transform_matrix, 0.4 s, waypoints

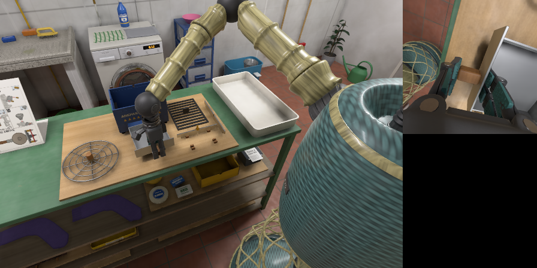R 673 -167 64, -1 0 -100, 63 -77 -1, 44. Base. Camera 360 395 748, 16 -70 -69, -98 -22 1
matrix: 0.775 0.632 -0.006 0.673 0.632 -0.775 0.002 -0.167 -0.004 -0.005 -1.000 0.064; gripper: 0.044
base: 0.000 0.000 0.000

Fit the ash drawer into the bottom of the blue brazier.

matrix: 0.775 0.632 0.006 0.676 0.632 -0.775 -0.010 -0.171 -0.002 0.012 -1.000 0.065; gripper: 0.034
